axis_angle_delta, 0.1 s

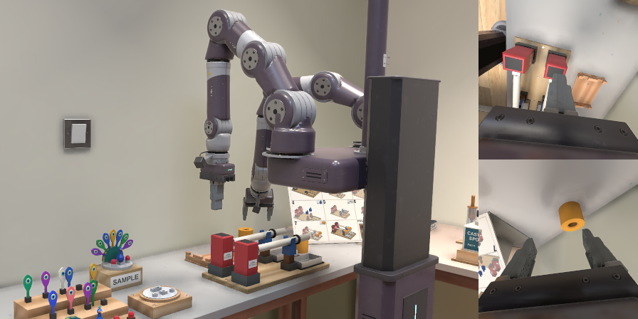R 506 -171 111, 47 -39 -79, 66 75 1, 76. L 317 196 220, 1 0 -100, 100 6 1, 0. Base. Camera -815 1224 509, 71 -70 -10, -70 -71 2

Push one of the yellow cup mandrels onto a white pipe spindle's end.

right position: 3.9 1.4 -1.2; rotation: -0.48 -0.49 -0.73 8.2
left position: 0.0 2.1 -3.6; rotation: 0.10 0.02 0.99 1.0
base: 0.0 0.0 0.0
